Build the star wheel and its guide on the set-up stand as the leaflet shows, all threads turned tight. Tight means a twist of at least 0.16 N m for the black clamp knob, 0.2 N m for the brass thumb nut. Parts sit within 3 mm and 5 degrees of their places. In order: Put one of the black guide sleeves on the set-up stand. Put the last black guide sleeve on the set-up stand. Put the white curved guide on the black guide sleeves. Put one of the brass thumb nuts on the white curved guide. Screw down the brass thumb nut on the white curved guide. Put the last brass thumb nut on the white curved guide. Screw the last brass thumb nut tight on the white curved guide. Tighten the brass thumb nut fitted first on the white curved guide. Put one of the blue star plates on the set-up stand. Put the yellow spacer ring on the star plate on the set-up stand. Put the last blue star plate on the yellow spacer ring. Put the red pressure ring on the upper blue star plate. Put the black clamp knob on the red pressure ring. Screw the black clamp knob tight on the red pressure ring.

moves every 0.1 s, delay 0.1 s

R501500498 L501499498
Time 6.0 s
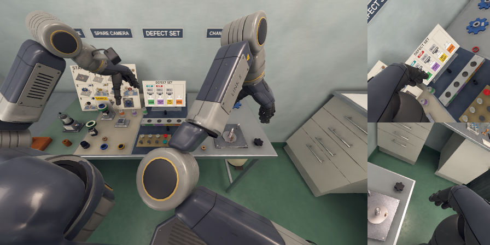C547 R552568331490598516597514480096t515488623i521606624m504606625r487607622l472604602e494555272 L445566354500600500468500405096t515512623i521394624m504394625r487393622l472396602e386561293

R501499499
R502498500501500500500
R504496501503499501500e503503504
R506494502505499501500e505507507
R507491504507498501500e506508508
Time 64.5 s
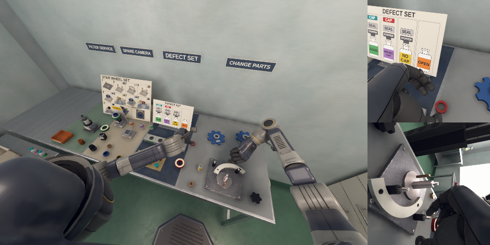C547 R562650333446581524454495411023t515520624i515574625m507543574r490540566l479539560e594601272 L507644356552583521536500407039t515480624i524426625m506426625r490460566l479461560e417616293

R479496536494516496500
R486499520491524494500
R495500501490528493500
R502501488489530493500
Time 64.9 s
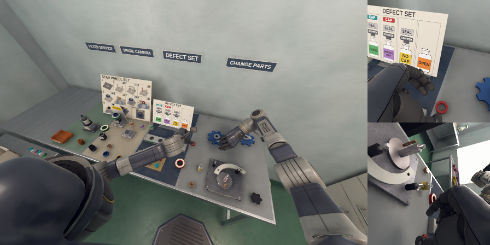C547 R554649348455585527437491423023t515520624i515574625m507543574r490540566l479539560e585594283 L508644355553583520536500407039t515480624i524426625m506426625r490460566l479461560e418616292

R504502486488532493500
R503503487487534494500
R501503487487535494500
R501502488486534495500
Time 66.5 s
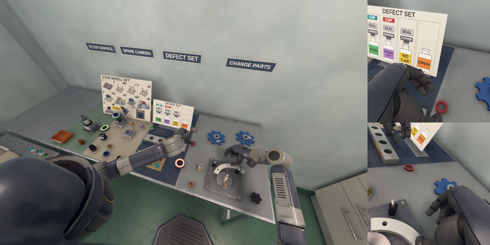C547 R562655328468595495467493594023t515520624i515574625m507543574r490540566l479539560e575630234 L507644356552583520536500407039t515480624i524426625m506426625r490460566l479461560e418616293

R503510492494518506500
R502511495497510504500
hold
hold
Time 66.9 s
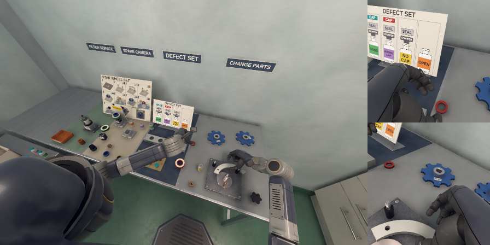C547 R563659325457590499497500600023t515520624i515574625m507543574r490540566l479539560e566633228 L508644356552583520536500407039t515480624i524426625m506426625r490460566l479461560e418616293

hold
hold
R499504500495501501500
R499509502490501502500
R499513501492501502500
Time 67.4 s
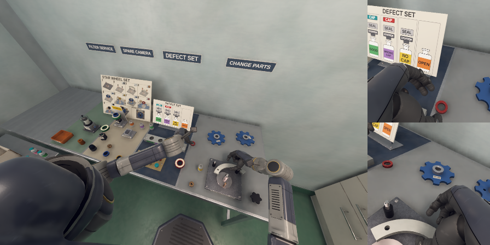C547 R563660325456590497498503600023t515520624i515574625m507543574r490540566l479539560e566633229 L508644356552583521536500407039t515480624i524426625m506426625r490460566l479461560e418616293

R500514500
R500509499
hold
hold
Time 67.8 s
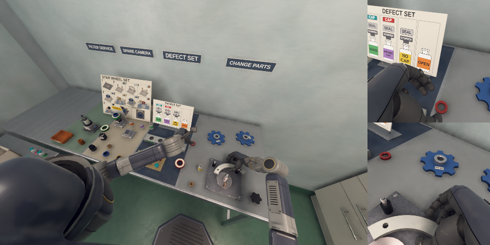C547 R562665325454588490499510599023t515520624i515574625m507543574r490540566l479539560e568632230 L507644356552583520536500407039t515480624i524426625m506426625r490460566l479461560e417616293

Rt500504500i500497500
Rt500505500i500496500
Rt500505500
Rt500504500i500496500
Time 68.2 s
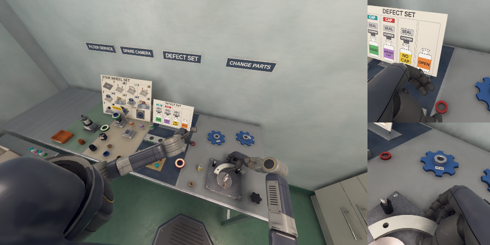C547 R562665326455589491499510600019t515523624i515571625m507543574r490540566l479539560e569632231 L508644356552583521536500407039t515480624i524426625m506426625r490460566l479461560e418616293

Rt500504500i500501500
Rt500504500
Rt500504500
Rt500504500
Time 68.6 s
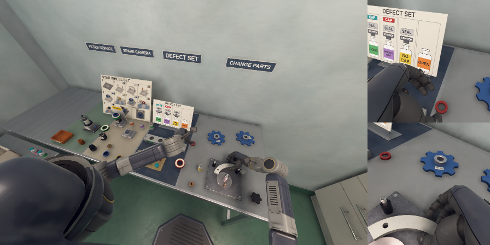C547 R562665326455589491499510600014t515528624i515571625m507543574r490540566l479539560e569632231 L508644356552583520536500407039t515480624i524426625m506426625r490460566l479461560e418616293

Rt500504500
Rt500504500
Rt500504500
Rt499504500
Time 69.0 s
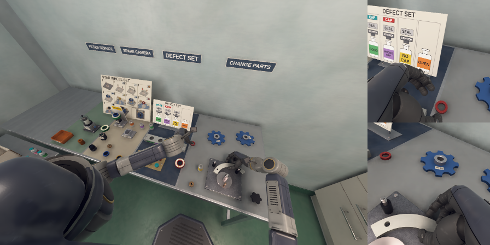C547 R562665326455589491499510600010t516532625i515572625m507543574r490540566l479539560e569632231 L508644356552583521536500407039t515480624i524426625m506426625r490460566l479461560e418616293

Rt499504500
Rt500503499i500496500
Rt501511496i501488498m500500498r500500498l500501498
Rt502518493i502480495m500500497r500500497l501500497
Rm500500497r500500497l501500497
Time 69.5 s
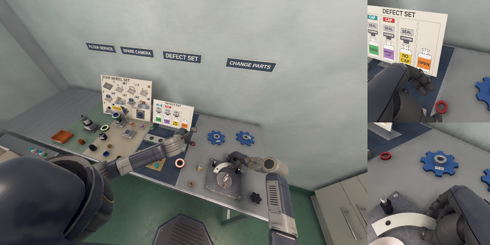C547 R563665326455589491499510600006t515536624i515571626m507543574r490540566l479539559e569632231 L508644356552583521536500407039t515480624i524426625m506426625r490460566l479461560e418616293

Rt501518493i502479494m500500497r500500497l501501497
Rm500500497r500500497l501500497
Ri503480494m500500497r500500497l500500498
Rt501519493m500500497r500500497l500500498
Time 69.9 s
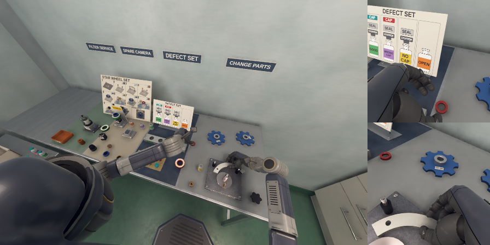C547 R563665326455589491499510600004t515537624i514569625m507544570r490540562l479539555e569632231 L508644356552583521536500407039t515480624i524426625m506426625r490460566l479461560e418616293

hold
Rm500500497r500501497l500501498
R500499499t501520492i503478493m500500497
R501493501m500500497
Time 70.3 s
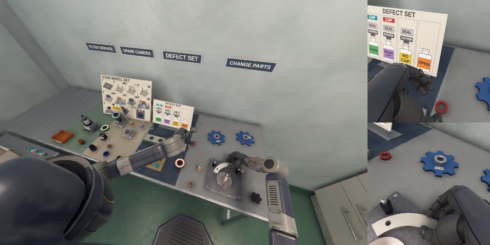C547 R563665326455589491499510599004t516538624i515569625m507544566r490540559l479540553e569632231 L508644356552583521536500407039t515480624i524426625m506426625r490460566l479461560e418616293

R502485502502500499500m500501498r499501499l500501499
R501475501505500499500t502519492e505499499
R499467499507501499500
R497470498506506499500t505521491i503484495m500501499r500501499l500501499
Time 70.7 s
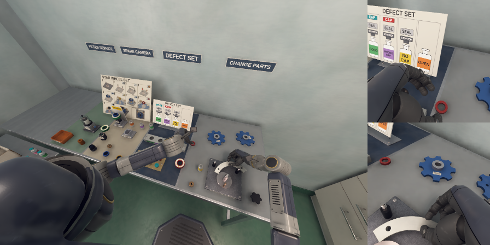C547 R563659326455589493499507600000t514539624i515564624m507544563r490541557l478541552e570632231 L507644356552583520536500407039t515480624i524426625m506426625r490460566l479461560e418616293

R495479499504512499500
R494489500502517499500
R493496501501518500500
R494499501500514500500
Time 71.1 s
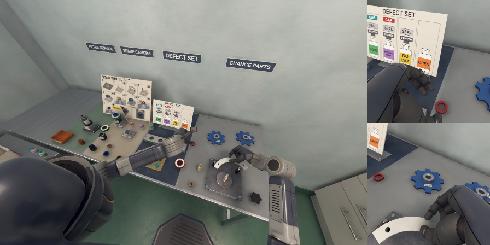C547 R561649327457590506515500599001t515539624i516563624m507545562r490542556l478542551e564633228 L507644356552583521536500407039t515480624i524426625m506426625r490460566l479461560e418616293

R496499500500509500500
R499500500500505500500t502512495i501489496r500501500
hold
Rt499494504i498505503m499498512r500498510l501497509
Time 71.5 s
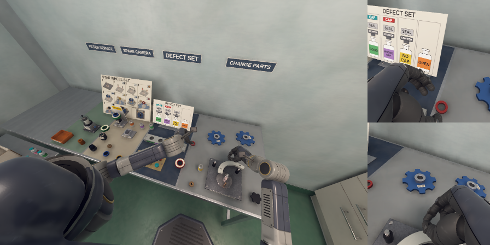C547 R560649328459590513530500595000t516548621i517557622m507545562r490542556l478542551e559634226 L508644356552583520536500407039t515480624i524426625m506426625r490460566l479461560e418616293

R500500498t500495504i499504503
Ri499502502
Ri500497501
Rt500497500
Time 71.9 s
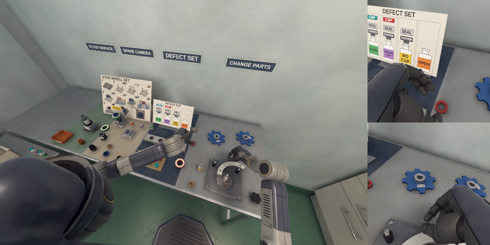C547 R560649328459590513531500595000t515543625i516561625m506543574r490540565l479539559e559634225 L508644356552583521536500407039t515480624i524426625m506426625r490460566l479461560e418616293

R500501499500496497500t500484500i499506500
R501503499500490494500t500478499i499514499
R501504500501486492500
R502505500501484491500i500509500
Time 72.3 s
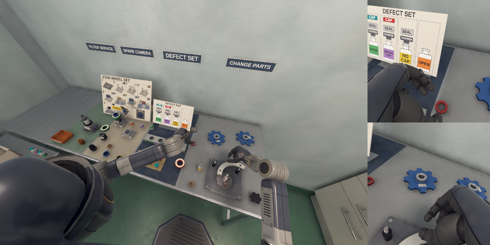C547 R560650328462592510524499597009t515530625i515565626m506544574r490540566l479539560e560633226 L508644356552583521536500407039t515480624i524426625m506426625r490460566l479461560e418616293

R502505499501484490500t500496500
R501505499501484490500
R501504499500484491500
R501504499500484491500
